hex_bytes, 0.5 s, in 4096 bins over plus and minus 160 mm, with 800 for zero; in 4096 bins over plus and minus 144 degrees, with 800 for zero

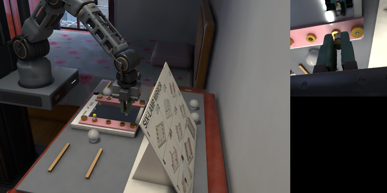R -43 495 825, 0 100 0, 98 0 -18, 11. Base. Camera 599, 3 47 88, 100 -6 0

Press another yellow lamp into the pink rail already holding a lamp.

726798809800800800EFF800800800
